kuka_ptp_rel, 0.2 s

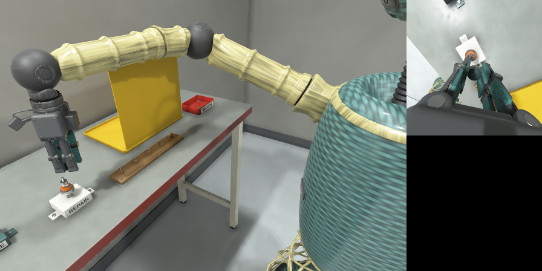R joints 113 13 81 79 112 89 -139, 792 121 130, 3 2 -100, 39 -92 -1, 25. Torso joints 443. Base. Camera 334 537 502, 21 -83 -52, -98 -22 -4

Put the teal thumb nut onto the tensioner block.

PTP_REL {A1 -0.80, A2 -2.47, A3 0.38, A4 -4.06, A5 0.58, A6 2.12, A7 -6.07}
GRIP(11.6)
